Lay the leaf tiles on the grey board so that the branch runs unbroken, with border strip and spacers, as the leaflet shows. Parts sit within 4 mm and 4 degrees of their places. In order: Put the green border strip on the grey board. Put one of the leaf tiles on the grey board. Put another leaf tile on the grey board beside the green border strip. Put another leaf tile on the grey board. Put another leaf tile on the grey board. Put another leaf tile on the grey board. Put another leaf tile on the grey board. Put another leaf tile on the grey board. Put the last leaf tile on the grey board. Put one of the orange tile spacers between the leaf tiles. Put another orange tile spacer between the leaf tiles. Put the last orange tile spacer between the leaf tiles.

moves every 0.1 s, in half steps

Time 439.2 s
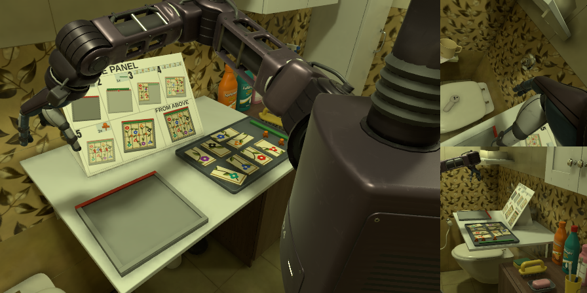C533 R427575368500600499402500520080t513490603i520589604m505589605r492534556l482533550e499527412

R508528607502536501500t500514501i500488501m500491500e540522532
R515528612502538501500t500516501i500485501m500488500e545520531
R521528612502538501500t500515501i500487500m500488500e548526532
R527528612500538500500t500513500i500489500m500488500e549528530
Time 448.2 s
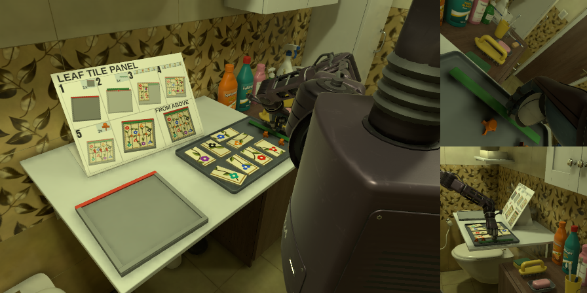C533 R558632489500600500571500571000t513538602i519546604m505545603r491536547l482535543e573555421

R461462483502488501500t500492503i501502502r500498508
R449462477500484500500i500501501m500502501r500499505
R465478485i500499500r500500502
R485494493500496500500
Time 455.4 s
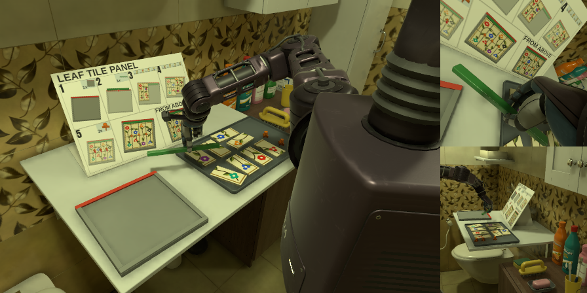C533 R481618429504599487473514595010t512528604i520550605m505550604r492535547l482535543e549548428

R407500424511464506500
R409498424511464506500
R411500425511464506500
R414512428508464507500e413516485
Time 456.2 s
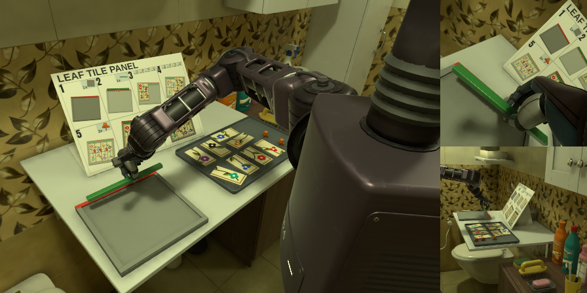C533 R448626403501600500432501574010t512528604i520550605m505550604r492535547l482535543e515556423

R492532491
R501514498
R503504497
hold
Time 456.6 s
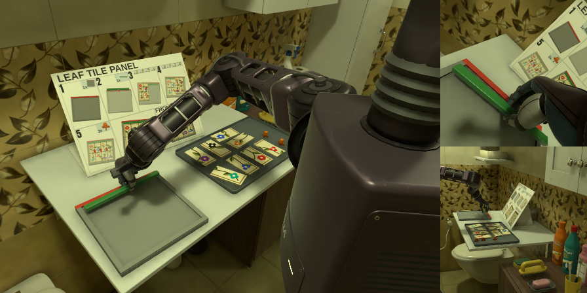C533 R447631402500600500431500573010t512528604i520550605m505550604r492535547l482535543e513559422

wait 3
R503498499
hold
R503498499
hold
hold
Rt501516495m500492496r499501500
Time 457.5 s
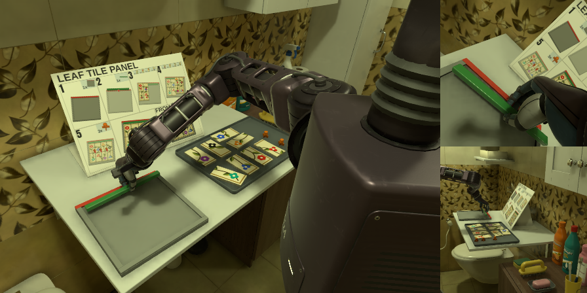C533 R447631402500600500431500573010t512528604i520550605m505550604r492535547l482535543e513558422

R501502498
R501508498501500498500
R499512497
R499510497
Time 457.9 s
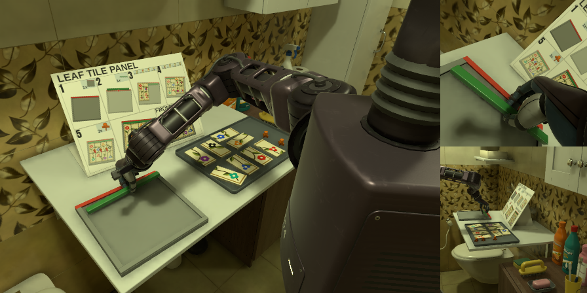C533 R447632402501600500431500573010t512527604i519550605m506550604r491536547l482535543e512559421

R501508498
R501506498499500504500
R499506497496500505500
R501504498
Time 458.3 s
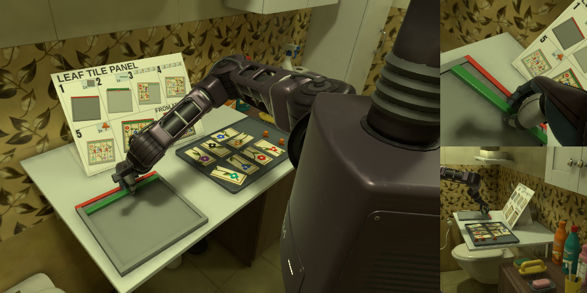C533 R446634402499600499431500573010t512527604i520550605m506550604r491536547l482535543e512560421

R501502498
R501502496503500499500
R501502496503500497500t501508498i500496499m499496499
Rt501500500i500499500m500499500
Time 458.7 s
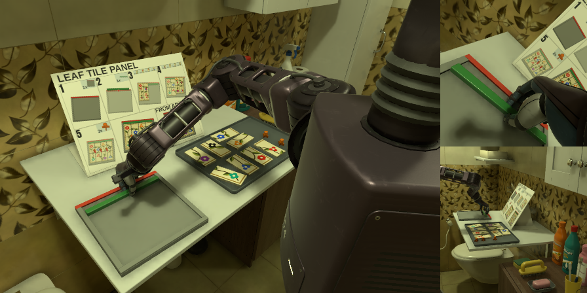C533 R446635402500600500431500573010t512527604i520550605m506550604r491536547l482535543e512560421

Rt500497500i500502500m500502500
Rt500496500i499504500m501503500
hold
Ri500502500m500502500
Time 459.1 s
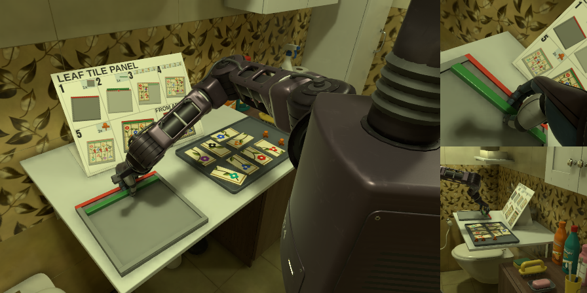C533 R447635402500600500431500573015t512525604i519553605m506553605r491536547l482535543e512560421

Rt500497500m500500499
Rt500496501
Ri500501500
hold
R499498496505502504500t499496500
R497494491511504512500
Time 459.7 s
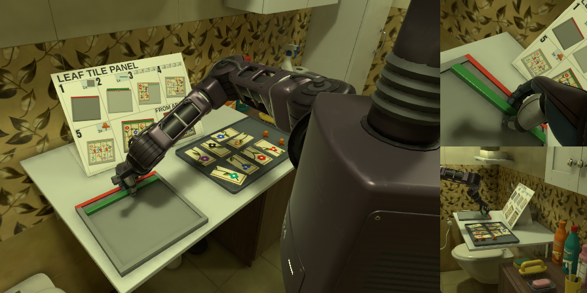C533 R446635401498600502432497573019t512523604i519554605m506553604r491536547l482535543e512560421

R492492485513502513500t500496500
R490496484t501500500m500500501r500499501l500500501
R490498491
R490498499t500502500
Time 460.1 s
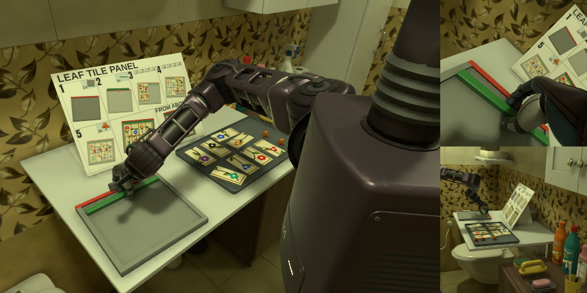C533 R445634400494600507433491573020t512521604i519554605m506554604r491535548l481535543e509562419

R489498507m499500500r500500501l500500501
R487498513t500501500i500501500m499501500r500498502l501498503
R487498515m499502500r501498503
R487498513
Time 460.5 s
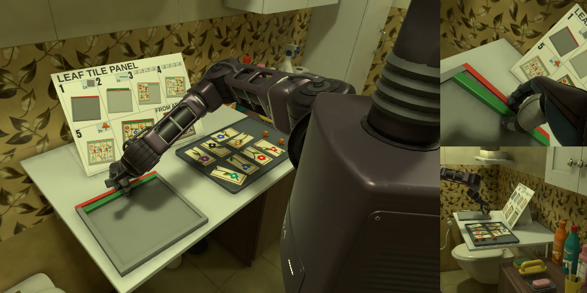C533 R442634402494600507433491573020t512522604i519555605m505555605r492533551l482533546e509562419

R491500510t501502500l500500501
R494500504r500500501l500500501
R497500501l500500501
Rr499501501
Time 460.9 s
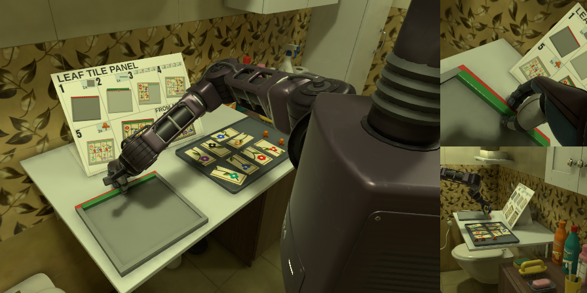C533 R440634404494600506433491573020t513523605i519555605m505555605r492533552l482533547e508562419

R500498500
Rt500501500
Rr500500501
R501500498
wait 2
R503496497t500495499i500506500m500506500l500500501
R504492495t500483499i500517500m500517500r500500501
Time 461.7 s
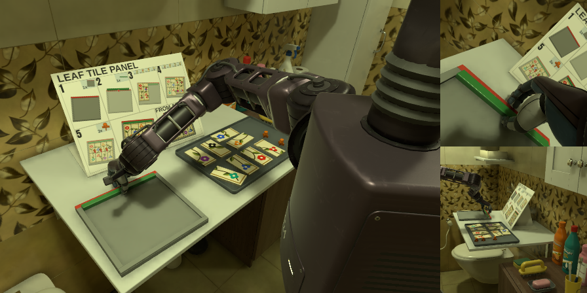C533 R441634404494600507433491573025t513520604i519558605m505559605r492534553l482533548e509562419

R506482496500498500500t500483500m500516501r500500502l500500501
R509474499500492500500t500489500l501500501
R518468508500480500500
R527466519499466497500r500500501
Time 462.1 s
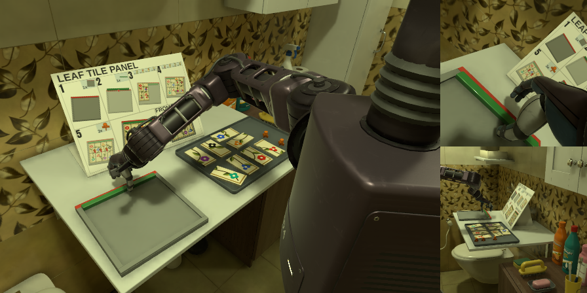C533 R443628405494600506426491566053t513507604i519572605m505572606r492534555l482533549e513559422

R540470527497452497500l500500501
R550478529497444495500
R558488527496440494500
R563496526496438492500
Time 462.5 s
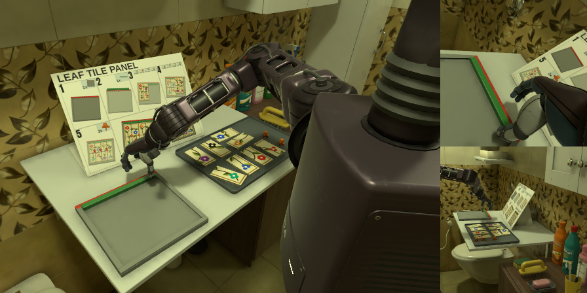C533 R454625411496600501405496531053t513506604i519572605m505572606r492534555l482533550e532553427

R567498526498438493500
R570498525498440493500
R569500520497444495500
R568500518499448497500e559486494
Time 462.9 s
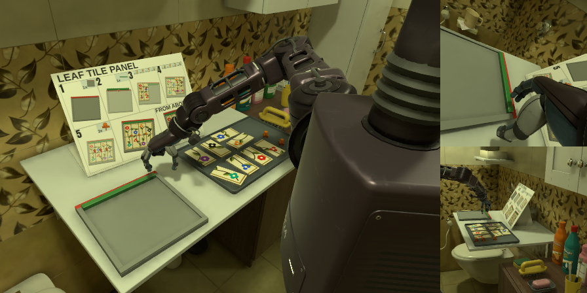C533 R469624416500600500401500489053t513506604i519572605m505572606r492534555l482533550e548549428

R570500516501450498500e556488495
R573500515501450498500e552492494
R577500514499448497500e551496491
R584500512498446499500e552504489
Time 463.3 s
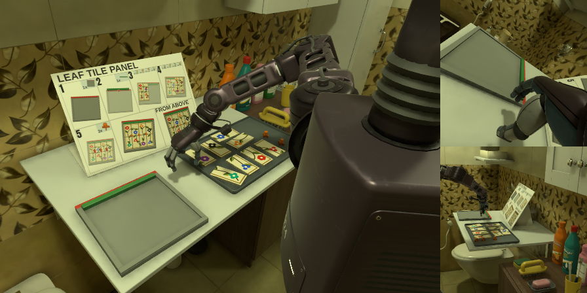C533 R484624420500600501411501455053t513506604i519572605m505572606r492534555l482533550e559547426

R589498512498444499500
R591498512498444499500
R589502512498446499500
R589508512499450497500
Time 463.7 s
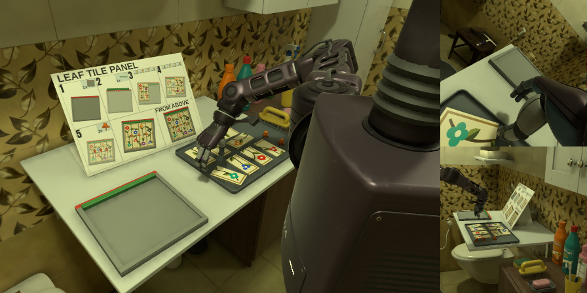C533 R503625423499600500435499424053t513506604i519572605m505572606r492534555l482533550e570548423

R583518510501454498500e523514488
R571532508501462498500
R549536505499472497500
R527532502499484497500
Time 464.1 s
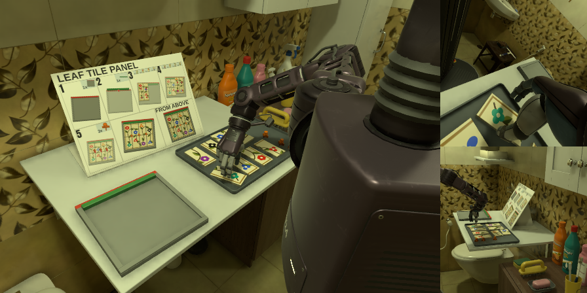C533 R517631425499600499455499411053t513506604i519572605m505572606r492534555l482533550e573551421

R509522499501494498500
hold
hold
hold
hold
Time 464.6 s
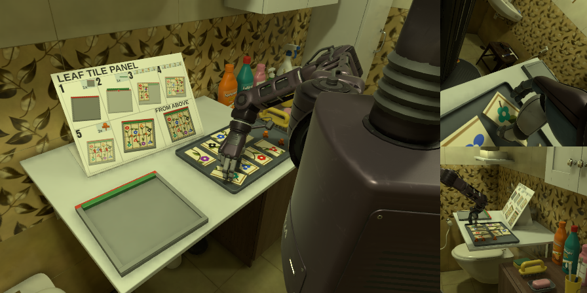C533 R517633425500600500456500410053t513506604i519572605m505572606r492534555l482533550e572551421

R498500499
R496500499
hold
hold
hold
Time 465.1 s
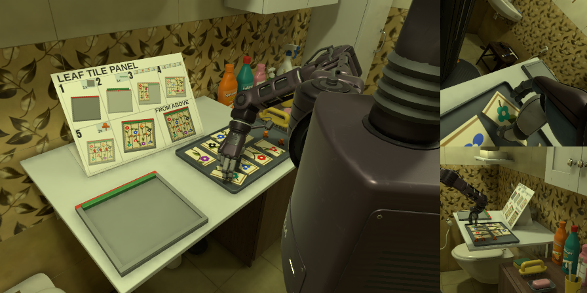C533 R517633425500600500456500410053t513506604i519572605m505572606r492534555l482533550e572551421

R499506497
R497512497500498500500
R497514497
R499514497
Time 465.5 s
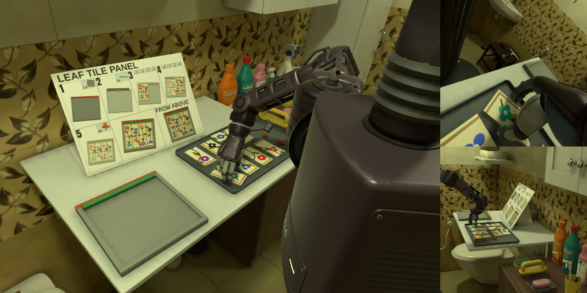C533 R517635425500600500457500410053t513506604i519572605m505572606r492534555l482533550e571552422

R500510500
R499502502
R501500503
hold
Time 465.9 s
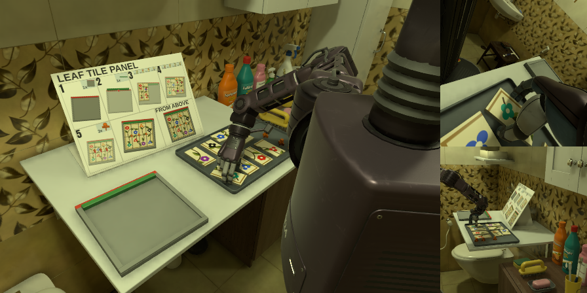C533 R517636425500600500457500410054t513506604i519572605m505573606r492534555l482533550e570552422

R500500500
R500500500
R499502497i501499501
hold
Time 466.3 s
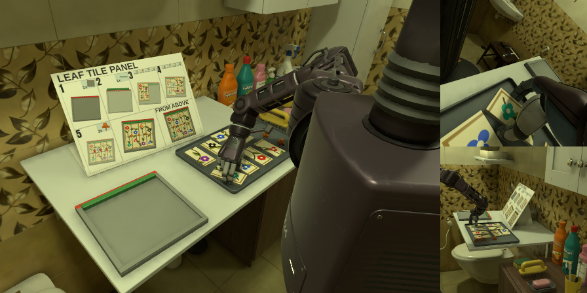C533 R517637426500600500457500410054t513506604i520573605m505573605r492534555l482533550e570553422

R497502497
R499504497t500506500i500496500m500495500
Ri500497499m500495500
Rt500506500i500496499m500495500
Rt500500501i499500500m500498500
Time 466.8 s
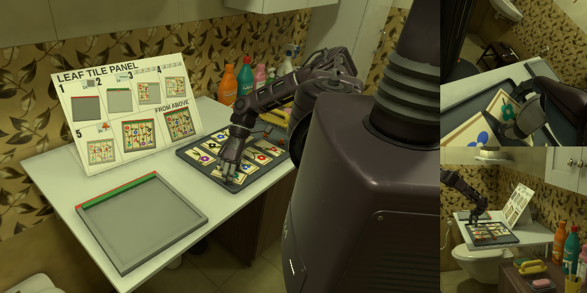C533 R517637425500600500457499410048t513510605i520570605m505571605r492534555l482533550e570553422

R500504500t500506500i499498500m500497500r500500499
Rt501512499i499495500m500494499r500500498l500500498
Rt501516498i500492500m500492499r500500497
Rl501500498
R499502497t501516498i500492500m500492499r500500498l501501498
Rr500500498
Ri499492499r500500498l500500498
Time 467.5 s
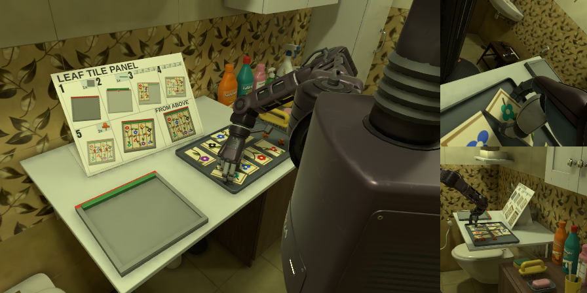C533 R517637425500600500457500410045t513511605i520569606m506569605r492534552l482534547e570553422

hold
R499500497r500500498l500500498
R499498497
R499494497
R499484497r500501498l500501498
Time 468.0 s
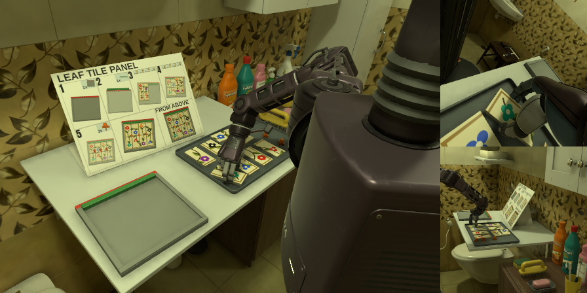C533 R517636425500600500457500410045t513511605i520569605m506569605r492533549l482534545e570552422

R501478498
R501484498
hold
Rr500501499
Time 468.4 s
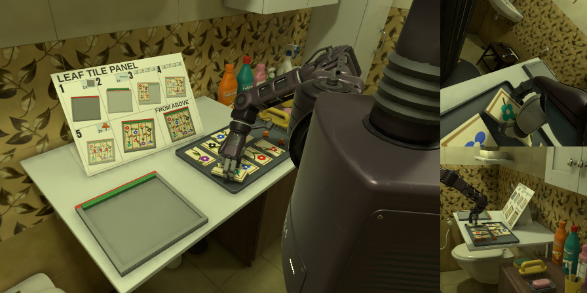C533 R517634425500600500457500410045t513511605i520569605m506569605r492534548l482535543e572551422

hold
R497496497
R493486496
R487474494
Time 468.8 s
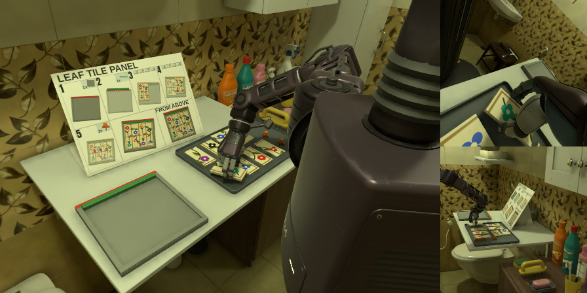C533 R517632425500600500457500410045t513511605i520569605m506569605r492535547l482535543e572551422

R466464483500504500500
R438458470500508500500
R410468454500512500500
R391482440500514500500
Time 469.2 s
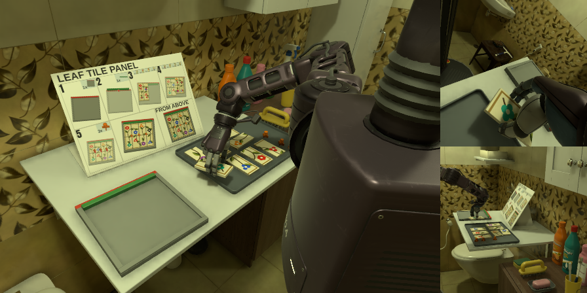C533 R502625418500600500451500413045t513511605i520569605m506569605r492535547l482535543e568549423

R383492425500514500500
R388496416500516500500
R395498408500516500500
R400500399499516502500
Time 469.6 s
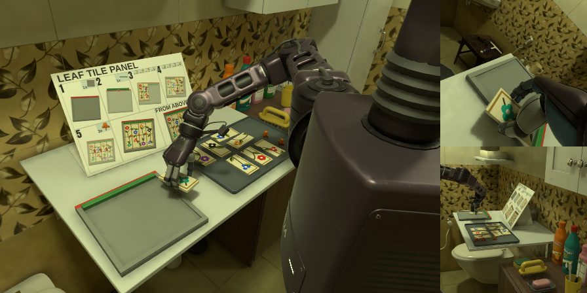C533 R479624401501600500442501419045t513511605i520569605m506569605r492535547l482535543e551550427

R410500393501518503500t500516498i500493500m499493499r499501500
R418498388501518503500
R431500381499518502500
R444504379499518502500
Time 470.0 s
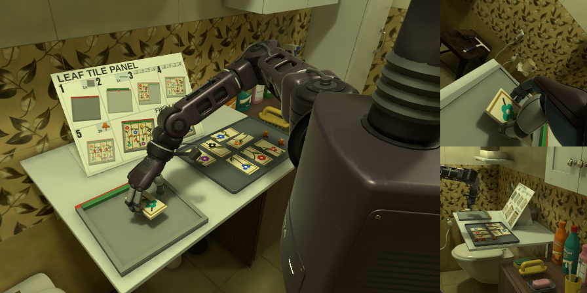C533 R465625380501600500433501426045t512511605i520569606m505569605r491536547l482535543e531552427

R458514390499516502500e406516478
R471524407499514502500
R485528441499510502500
R495526469
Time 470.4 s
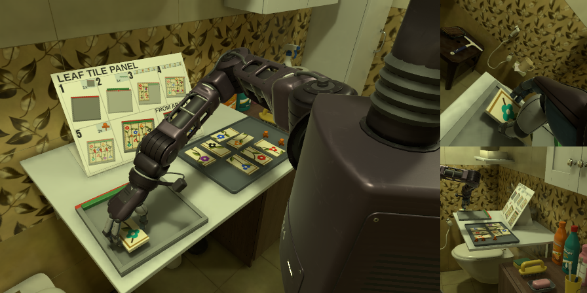C533 R458630361500600500426500433045t512511605i520569606m505569605r491536547l482535543e515556423

R499516489
R501506496
hold
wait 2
R503498499
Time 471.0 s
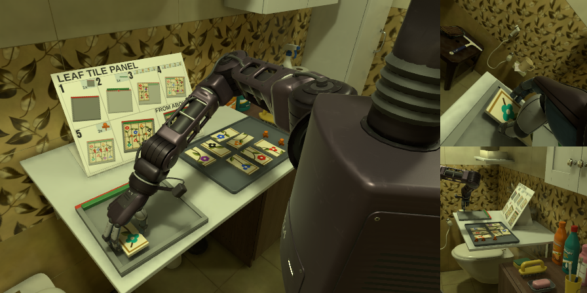C533 R458631360500600500426500433045t512511605i520569606m505569605r491536547l482535543e513558422

R504498499
hold
hold
hold
R501506496503502499500
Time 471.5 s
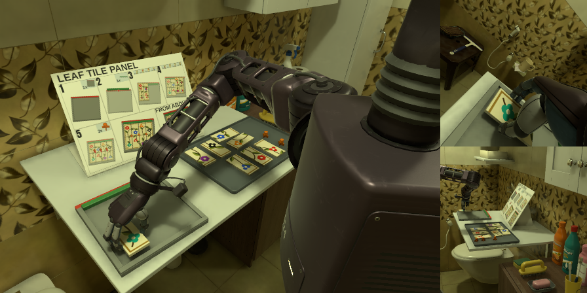C533 R458631360500600500426500433045t512511605i520569606m505569605r491536547l482535543e514558422

R504514495
R504516495500502500500
R503512497
R503508497
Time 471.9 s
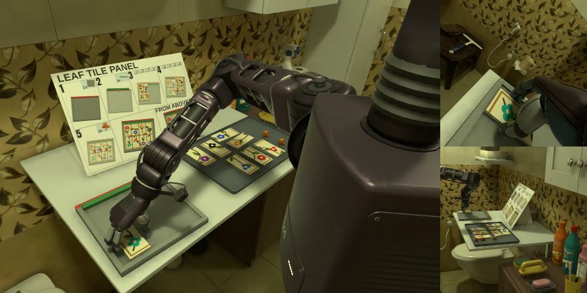C533 R459634360500600500425500434045t512511605i520569606m505569605r491536547l482535543e513560422

R504506493t501512499i500494500m500494499
R504502495t500504500i500498500m500498500
R506502496t500499500i500501500m500501500
Rt501497500i500504500m500504500
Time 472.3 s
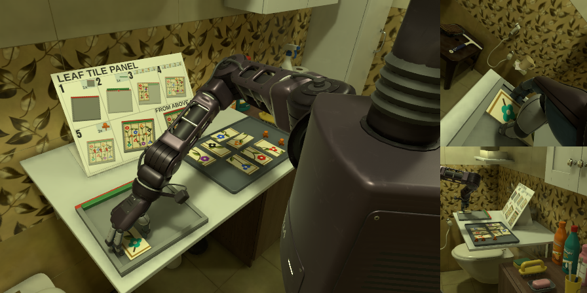C533 R459635360500600500425500434047t511510605i520570606m505570605r491536547l482535543e513560422

R503502497499500502500t501497500i500504500m500504500
R501496504490498511500
R496490513483496520500
R492492518486498517500t500499500i500499500
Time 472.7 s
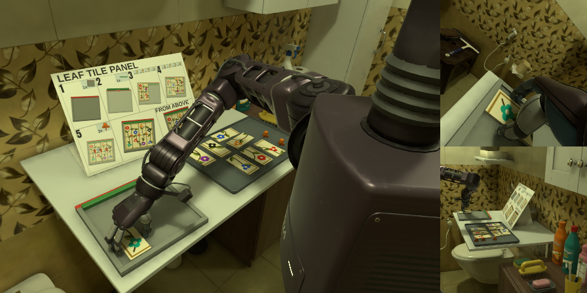C533 R459634361493600494426490434053t512507605i520573606m504573605r491536547l482535543e517560423

R489496515t500498500i500499500r500500501l500500501
R489500503497500501500m501499500r501498503l501498502
R490500493t500499500r500498505l501498504
R488500484r500499503l500499503
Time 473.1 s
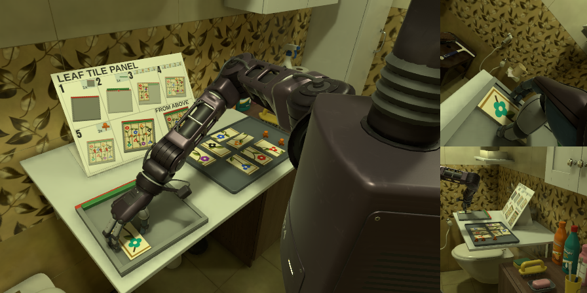C533 R456633362489599490426486434054t512506605i520572606m505573605r492534550l482533545e518560423

R489500482r500500502l500500502
R489500482r500500502l500500501
R490498484l500500501
R493500489t501502500r500500502l500500501
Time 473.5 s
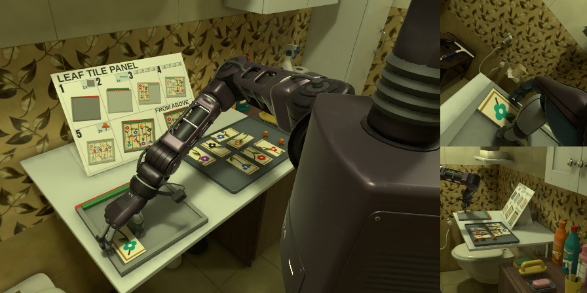C533 R454633359490599490426486434055t512505605i520572606m505573605r492534553l482533547e515561422

R496500492r500500502l500500501
Rl501500501
R499500496l501500501
Rt501502500
Rl500500501
Rt501503500
hold
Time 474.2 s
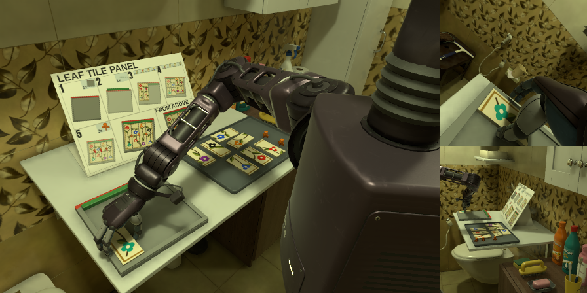C533 R453633359490599490426486434055t512505605i520572606m505573605r492534555l482533549e514562422

hold
Rt501503500
R501498498i500501500m500501500
R503496499
R506488502t501502500
R504476506500504500500
R507470517500514500500t500499500
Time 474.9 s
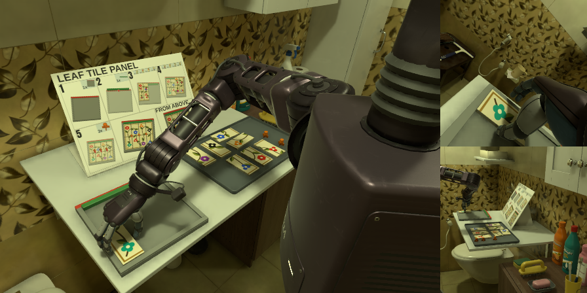C533 R454631359489599490426486435054t513507605i520573606m505573605r492534555l482533549e515560422

R510466533502528501500
R516470549503540499500t499498500
R520478563501550496500r500500501
R522488570502558494500
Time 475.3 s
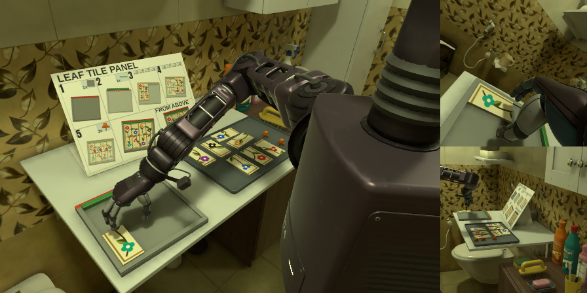C533 R457625369488599494411487456055t513506605i520573606m505573605r492534555l482533549e526558426

R525494573502560494500
R529498574502560494500
R532500576502558492500
R536500577501558492500
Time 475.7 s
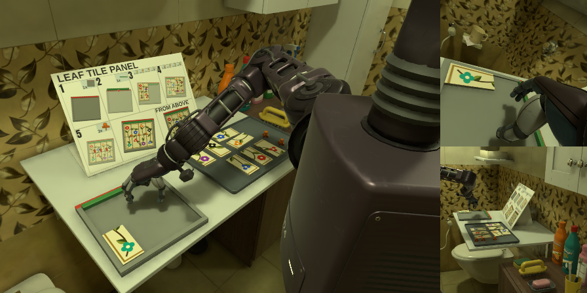C533 R463624386492600500400492498055t512505605i520573606m505573605r492534556l482533550e536555427

R539498575501558492500
R542500572501558492500
R546500573498558493500
R550500573497558495500
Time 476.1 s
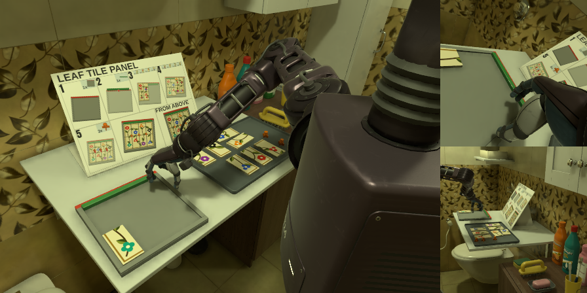C533 R472624402497600501408497540055t512505605i520573606m505573605r492534556l482533550e544550428

R553500572499556496500
R554500568499556496500
R556500566499558497500
R560500563501558498500e539492496
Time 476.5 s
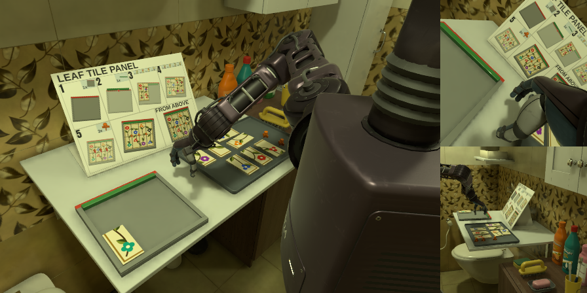C533 R484624417500600499433500574055t512505605i520573606m505573605r492534556l482533550e551545427

R562498562503556499500
R565498561502556501500
R568500557500556500500
R569500554501556498500
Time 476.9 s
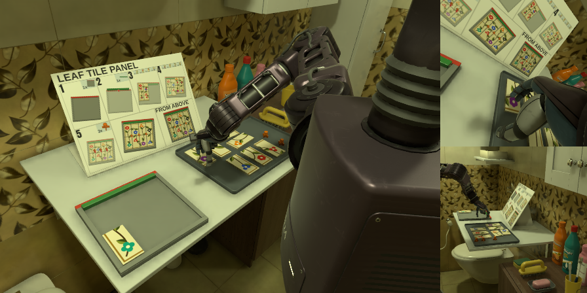C533 R497624430499600500468500595055t512505605i520573606m505573605r492534556l482533550e559543426

R570498552501558498500
R571498548501558498500
R572500544501558498500
R576500543500558500500e515482492
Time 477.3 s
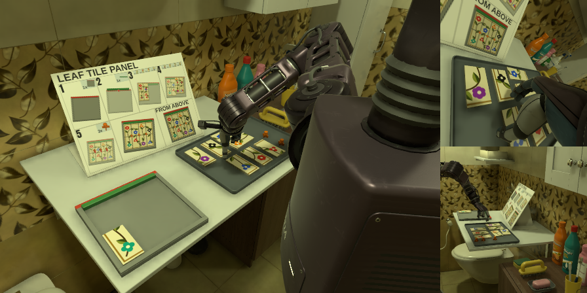C533 R513624441500600500510500599055t512505605i520573606m505573605r492534556l482533550e565540424

R576500539500558500500e508472494
R575502535501558498500e497474497
R572508531501558498500e494480498
R565518527503552499500
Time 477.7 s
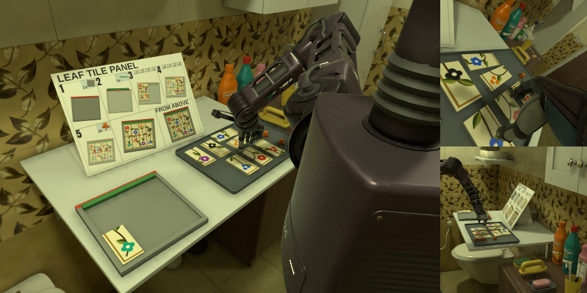C533 R529625449500600500551500586055t512505605i520573606m505573605r492534556l482533550e566535423

R554528522503544499500
R540532513500532500500
R521530507500518500500
R508520501
